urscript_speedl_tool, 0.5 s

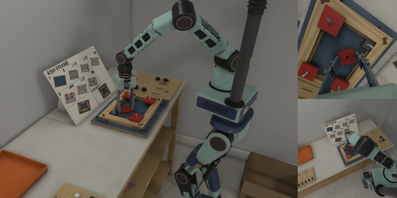R -98 739 1180, 0 100 0, -91 0 -42, 57. Base. Camera 772, 2 50 86, 100 -4 0

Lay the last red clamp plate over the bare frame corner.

speedl(in_tool([0.022, 0.063, -0.124, 0.00, 0.01, -0.66]), a=5)
rq_move(167)
set_base([0.000, 0.000, 0.000])
